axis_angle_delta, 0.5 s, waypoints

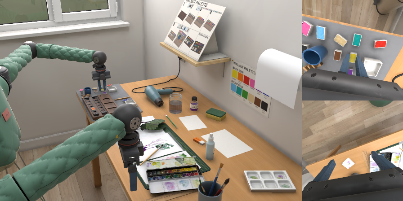R 608 -607 191, 0 0 -100, 0 100 0, 110. L 626 517 27, 0 0 -100, 99 11 0, 18. Base. Camera 483 -1450 857, 21 88 -43, 97 -24 -2

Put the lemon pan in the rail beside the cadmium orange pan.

right position: 0.1 0.0 0.0
left position: -0.1 -0.8 3.6; rotation: 0.04 1.00 0.00 0.4; gripper: 0.0
base: 0.0 0.0 0.0
